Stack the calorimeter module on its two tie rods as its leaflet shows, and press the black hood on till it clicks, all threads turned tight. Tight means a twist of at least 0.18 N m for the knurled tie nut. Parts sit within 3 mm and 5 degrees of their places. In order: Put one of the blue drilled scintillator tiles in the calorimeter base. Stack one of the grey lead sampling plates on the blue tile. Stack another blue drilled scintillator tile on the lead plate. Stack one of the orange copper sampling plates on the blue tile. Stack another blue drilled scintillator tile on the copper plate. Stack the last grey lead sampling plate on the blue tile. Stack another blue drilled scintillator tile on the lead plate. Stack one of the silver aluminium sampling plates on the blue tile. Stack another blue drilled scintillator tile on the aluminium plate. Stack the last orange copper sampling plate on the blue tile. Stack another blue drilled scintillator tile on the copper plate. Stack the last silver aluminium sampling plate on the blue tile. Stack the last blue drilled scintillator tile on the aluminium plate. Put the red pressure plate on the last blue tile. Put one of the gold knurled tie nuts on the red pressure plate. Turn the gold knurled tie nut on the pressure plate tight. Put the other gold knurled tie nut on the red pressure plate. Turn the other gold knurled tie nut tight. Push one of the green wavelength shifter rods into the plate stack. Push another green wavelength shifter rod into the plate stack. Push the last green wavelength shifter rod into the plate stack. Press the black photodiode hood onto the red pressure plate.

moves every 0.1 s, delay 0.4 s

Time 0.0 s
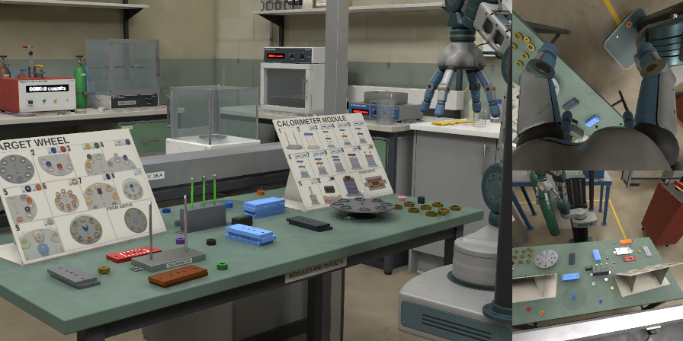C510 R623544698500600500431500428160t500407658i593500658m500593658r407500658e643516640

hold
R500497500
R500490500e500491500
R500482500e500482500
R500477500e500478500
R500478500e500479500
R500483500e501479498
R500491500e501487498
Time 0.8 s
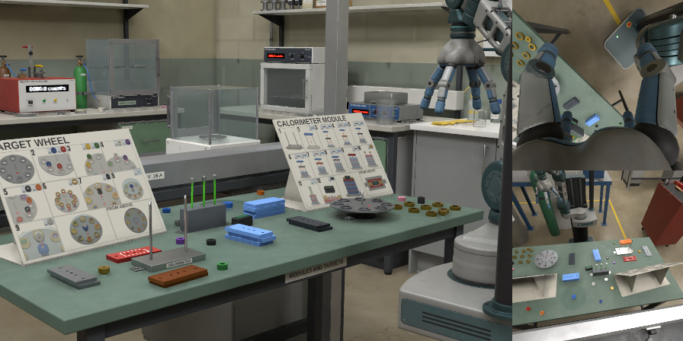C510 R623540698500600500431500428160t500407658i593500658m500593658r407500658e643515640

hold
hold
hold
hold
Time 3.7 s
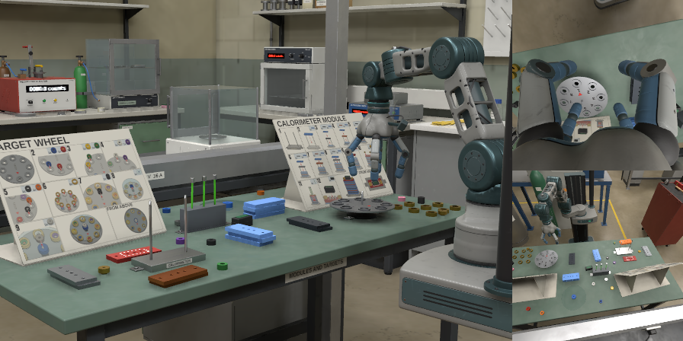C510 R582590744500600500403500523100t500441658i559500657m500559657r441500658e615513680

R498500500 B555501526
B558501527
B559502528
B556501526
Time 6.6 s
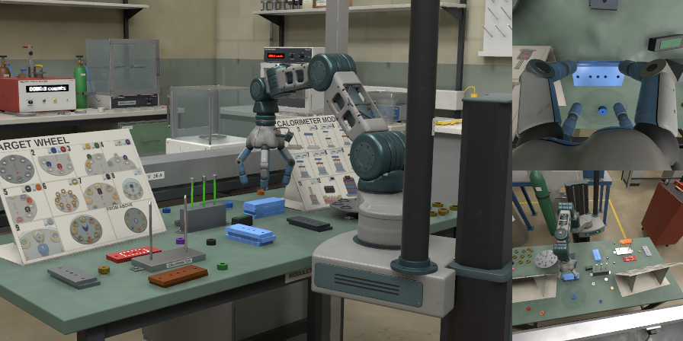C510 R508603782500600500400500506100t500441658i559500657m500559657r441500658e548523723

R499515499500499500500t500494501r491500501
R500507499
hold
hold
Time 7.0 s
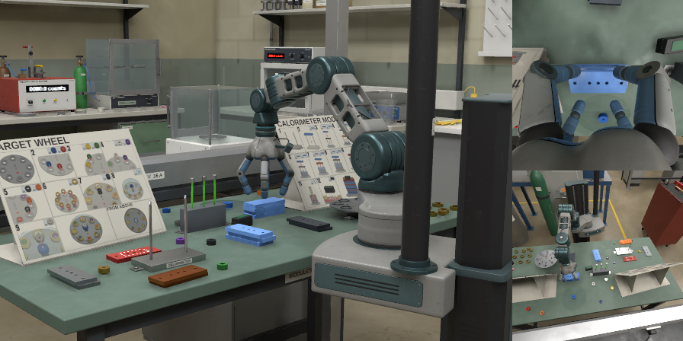C510 R508612782500600500400500506076t500451657i546500656m500546656r454500656e547525725

hold
hold
Rt500505500i495500500m500495500r505500500
hold
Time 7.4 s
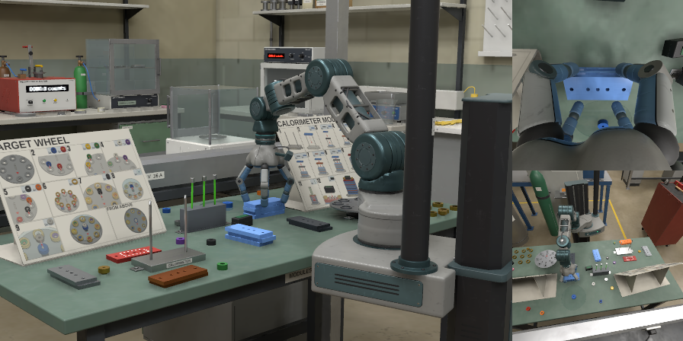C510 R508616781500600500400500505090t500445658i554500658m500554658r446500657e547527726

Rt500505500i495500500m500495500r505500500
Rt500505500i495500500m500495500r505500500
Rt500505500i495500500m500495500r505500500
Rt500505500i495500500m500495500r505500500
Rt500505500i495500500m500495500r505500500
Rt500501500i495500500m500499500r501500500
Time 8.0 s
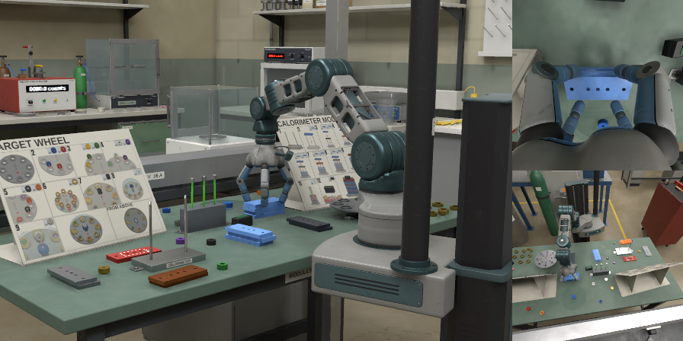C510 R508616781500600500400500505081t500450658i550500658m500550658r450500658e547526726

Rt500505498i492500498m500492498r508500498
Ri492500498m500491498r509500498
Rt500505499m500491498
hold
Rt500505500i492500499m500492499r507500499
R500502500t500506499i491500498m500492498r508500498
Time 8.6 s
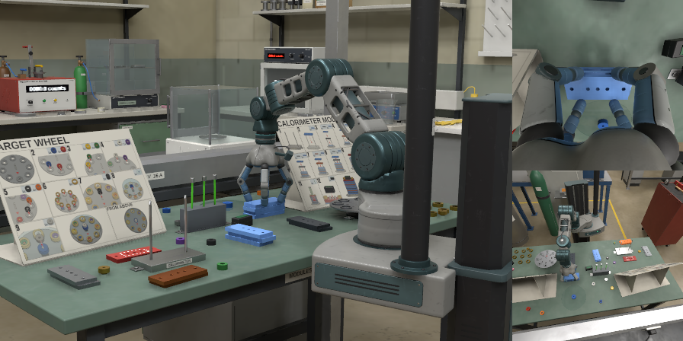C510 R508616781500600500400500505070t500456657i544500658m500545657r455500657e547526726

Rt500507499i490500498m500490498r509500498
R500502500t500507498i489500497m500490497r510500497
R500501500i488500497m500488497r511500497
R500499500t500508498i487500497m500487497r513500497
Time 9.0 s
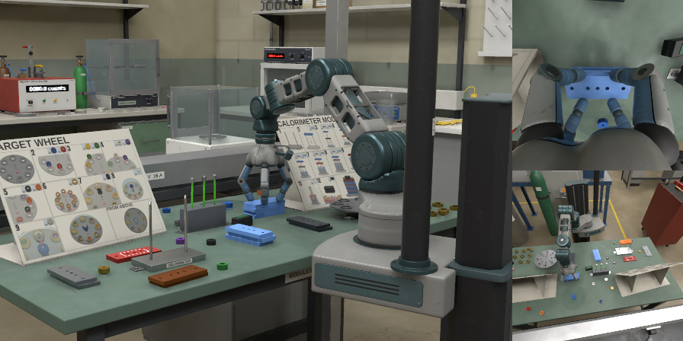C510 R508615781500600500400500505061t500460657i540500657m500540657r461500656e547526726

R500493499t500509498i486500496m500486496r514500496
R500484497t500510497i484500495m500484495r515500495
R498474486t500511497i483500495m500483495r516500495
R496467471i482500494m500482494r518500494
R493464457t500512496i481500493m500481493r519500493
R491465449e513477466
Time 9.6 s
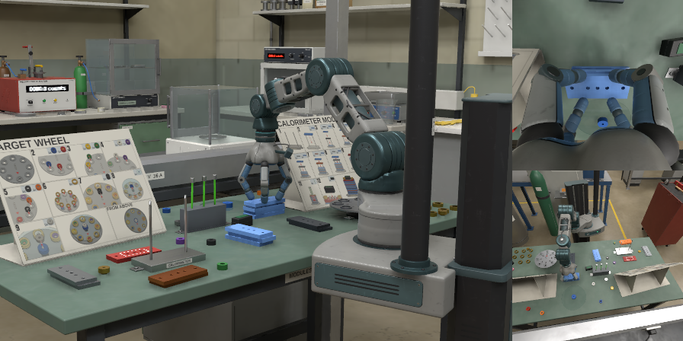C510 R508613781500600500400500505060t500461657i539500657m500539657r461500657e547526725

R487468445e512481467
R484472444
R479475443
R476478443
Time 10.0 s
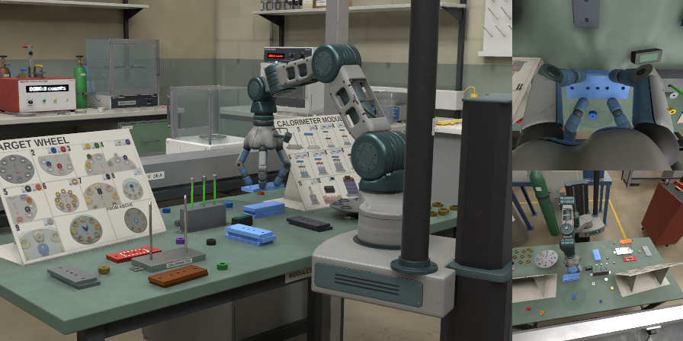C510 R506600768500600501400500505060t500461657i539500657m500539657r461500657e550517716

R473481444
R470484444
R467486444
R465488445
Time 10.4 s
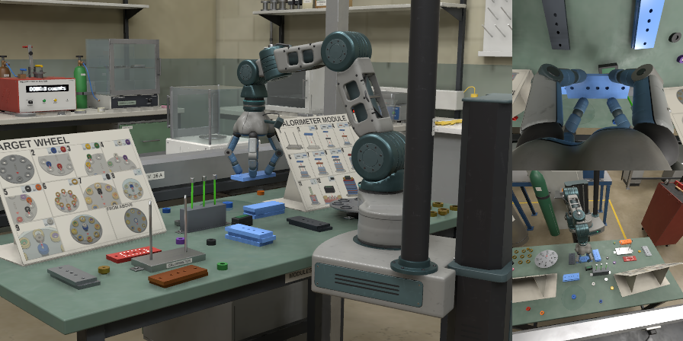C510 R498588744500600501400500505060t500461657i539500657m500539657r461500657e554510702

R464490447
R463491447499501500500
R462492447
R462493448
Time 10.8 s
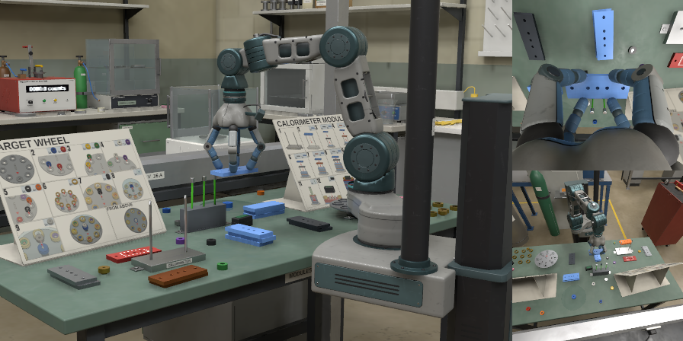C510 R487582723500600501400500505060t500461657i539500657m500539657r461500657e552507693

R462493448e468506486
R463493448e466508485
R465494449
R466496450
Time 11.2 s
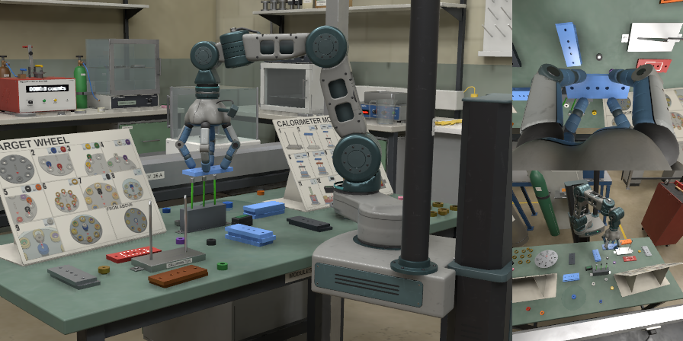C510 R469578698500600500400500506060t500461657i539500657m500539657r461500657e541507687

R472498458
R481500471
R490502484
R495503493
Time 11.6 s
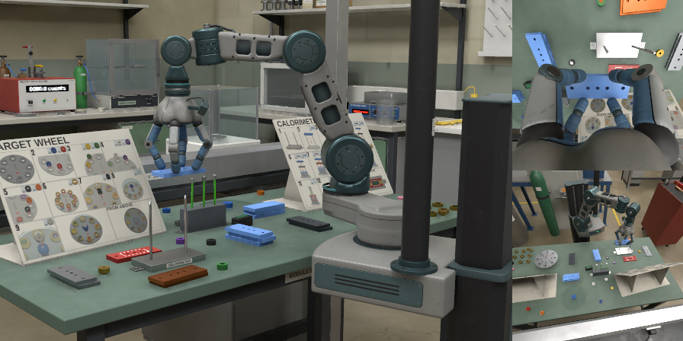C510 R455575679500600500400500506060t500461657i539500657m500539657r461500657e527510680

R498503497
hold
hold
hold
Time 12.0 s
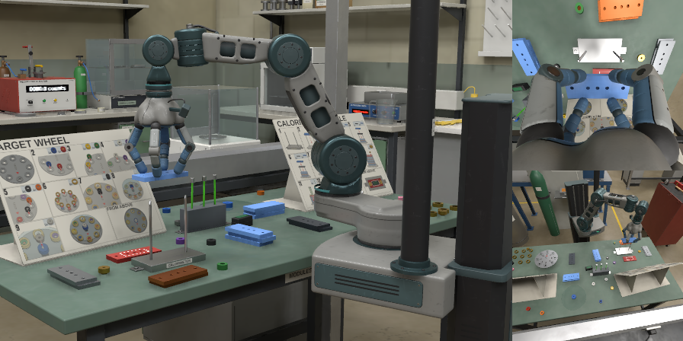C510 R445575665500600500400500506060t500461657i539500657m500539657r461500657e517512674

hold
R506503493
R512507485
R514513482
R513517484
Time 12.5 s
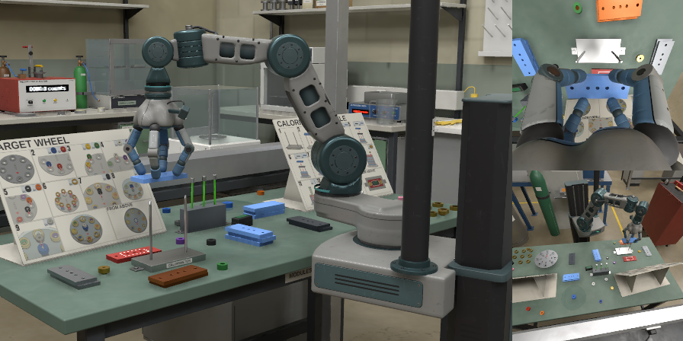C510 R445576665500600500400500506060t500461657i539500657m500539657r461500657e517512673

R507517491
R503515497
R501514500
R500512500
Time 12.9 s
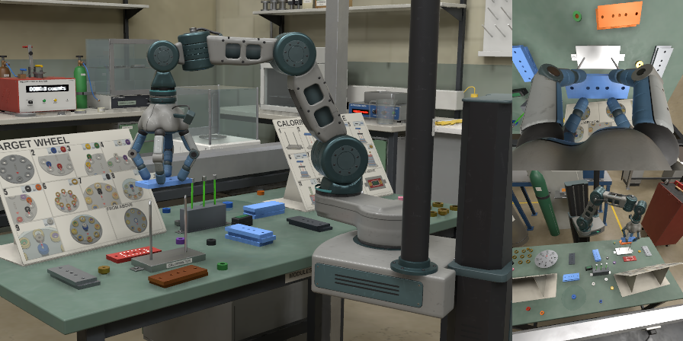C510 R448578661500600500400500506060t500461657i539500657m500539657r461500657e520511672

R500507500
R500503500
hold
hold
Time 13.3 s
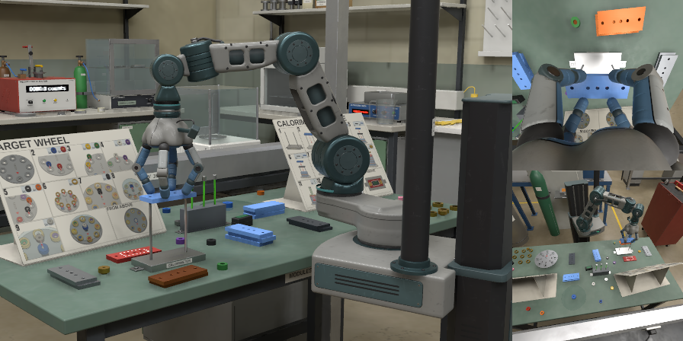C510 R451586657500600500400500506060t500461657i539500657m500539657r461500657e521511672

R500512500
R500525500
R500536500
R500541500
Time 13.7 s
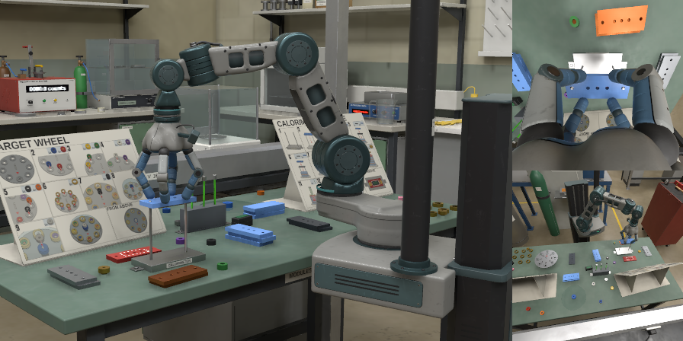C510 R451588657500600500400500506060t500461657i539500657m500539657r461500657e521511672

R500542501e489511500
R500539500e490512500
R501529500
R501518500
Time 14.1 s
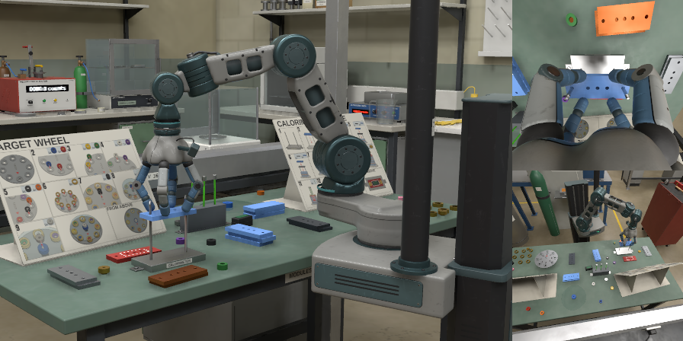C510 R451597657500600500400500506060t500461657i539500657m500539657r461500657e519513672

R500508500
hold
hold
Ri480500493m500480493
